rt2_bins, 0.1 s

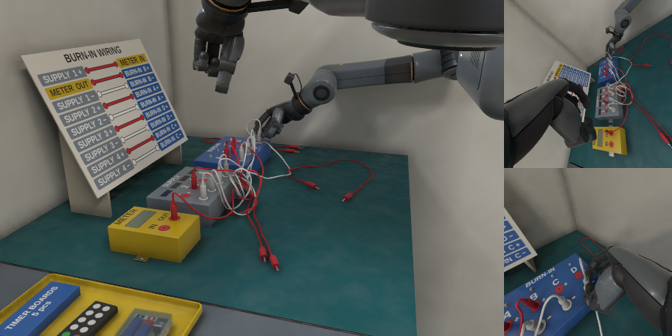R 571 -406 68, 49 47 -73, 58 -81 -13, 0, tips 14 36 108, 25 57 109, 6 45 63, -14 43 56. L 501 100 293, 17 -1 -99, -48 87 -9, 7, tips 17 -30 108, 25 -63 109, 6 -44 75, -13 -40 66. Base. Camera 252 762 424, 26 -90 -35, -96 -28 0

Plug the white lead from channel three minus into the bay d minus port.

0 127 128 130 120 134 128 255 126 121 132 128 134 132 128 128 128 128 128 128 128 128 128 128 128 128 235 128 128 128 128 128 128 128 128 128 128 128 128 128 128 128
